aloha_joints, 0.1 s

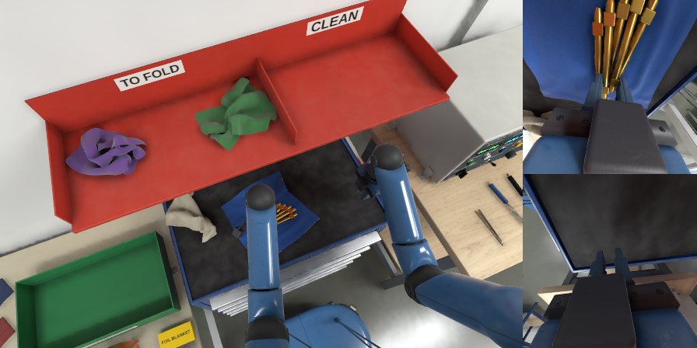R joints 8 11 102 0 -113 -100, 490 -270 62, 0 0 -100, 100 4 0, 20. L joints -19 18 87 0 -104 -59, 519 67 31, 0 0 -100, -98 -22 0, 27. Torso joints 841. Base. Camera 238 157 991, 42 -14 -90, -37 -93 -2
[-0.329, 0.313, 1.510, -0.003, -1.823, -1.022, 0.28, 0.133, 0.195, 1.774, 0.003, -1.972, -1.739, 0.21, 0.841, 0.000, 0.000, 0.000]

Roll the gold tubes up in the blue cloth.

[-0.329, 0.313, 1.511, -0.003, -1.823, -1.022, 0.00, 0.133, 0.194, 1.774, 0.003, -1.972, -1.739, 0.21, 0.841, 0.000, 0.000, 0.000]
